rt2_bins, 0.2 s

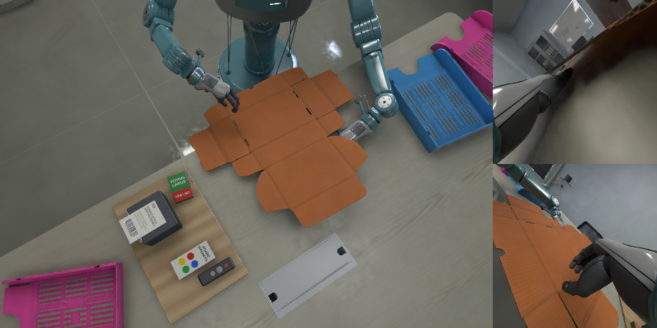R 583 -75 806, 16 35 -92, 43 82 39, 30, tips 15 24 124, 21 69 125, 4 69 125. L 671 306 703, 29 -28 -91, -66 64 -40, 28, tips 55 -104 74, 26 -140 101, 4 -154 102. Base. Camera 1121 29 1744, -33 -3 -94, -9 100 0

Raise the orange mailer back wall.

0 128 155 108 114 142 123 177 128 128 128 128 128 128 128 128 128 128 128 128 128 128 128 181 128 128 128 128 128 128 128 128 128 128 128 128
